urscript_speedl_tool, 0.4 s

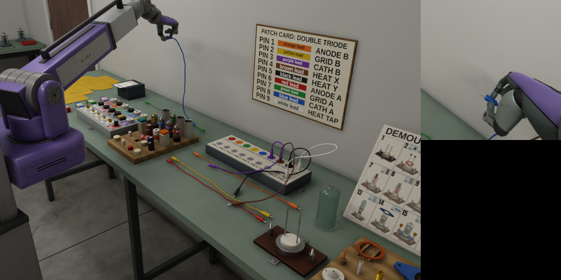R -176 330 1716, 15 96 23, 68 -27 68, 0, tips 18 37 103, 19 59 103, 7 33 70, -8 29 64, -17 31 56. Base. Camera 708, 0 43 90, 100 -1 0

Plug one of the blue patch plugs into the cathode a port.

speedl(in_tool([-0.201, -0.016, -0.068, -0.11, -0.38, -0.03]), a=5)
rq_move(255)
set_thumb([0.000, 0.000, 0.000])
set_index([0.000, 0.000, 0.000])
set_middle([0.000, 0.000, 0.000])
set_ring([0.000, 0.000, 0.000])
set_little([0.000, 0.000, 0.000])
set_base([0.000, 0.000, 0.000])
